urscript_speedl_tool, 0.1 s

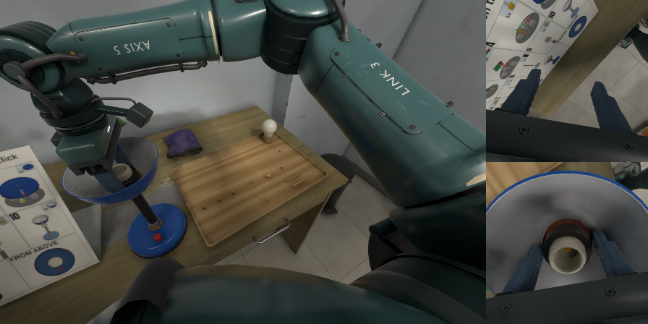R -232 274 233, 0 100 1, 31 1 -95, 64. L -465 200 111, -1 100 1, 80 1 -60, 64. Base. Head -22 45. Camera 500, 0 71 71, 100 0 0

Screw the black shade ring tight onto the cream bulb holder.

speedl(in_tool([0.000, 0.000, 0.000, 0.00, 0.00, 0.00]), a=5) # right
rq_move(200) # right
speedl(in_tool([0.000, 0.000, 0.000, 0.00, 0.00, 0.00]), a=5) # left
rq_move(107) # left
set_base([0.000, 0.000, 0.00])
set_head([0.00, 0.00])
